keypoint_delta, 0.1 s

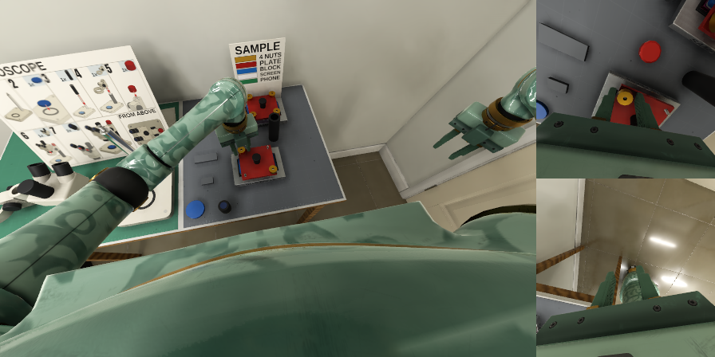R 497 436 280, 0 100 1, 65 1 -76, 37. L -87 513 330, 1 100 -1, 92 0 39, 33. Base. Camera 575, 0 92 40, 100 0 0

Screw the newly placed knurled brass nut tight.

R500500500 L501500500483501521514500480 B500500500
